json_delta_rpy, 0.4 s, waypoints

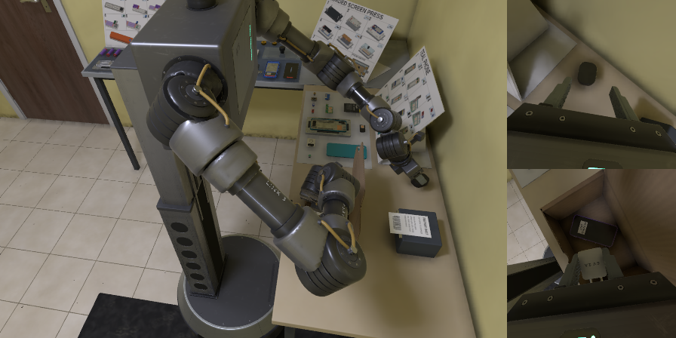R 355 -30 106, 12 39 -92, 96 -28 0, 39. L 663 165 75, 57 25 -78, 43 -90 3, 70. Base. Camera 296 -702 981, -15 67 -73, 99 16 -5

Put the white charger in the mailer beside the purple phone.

{"right": {"position": {"x": -0.2, "y": -0.1, "z": -0.2}, "rotation": {"roll": 0.3, "pitch": 0.1, "yaw": -0.1}, "grip": 0.26}, "left": {"position": {"x": 0.6, "y": 8.5, "z": -7.2}, "rotation": {"roll": 1.8, "pitch": 1.1, "yaw": 5.5}}}
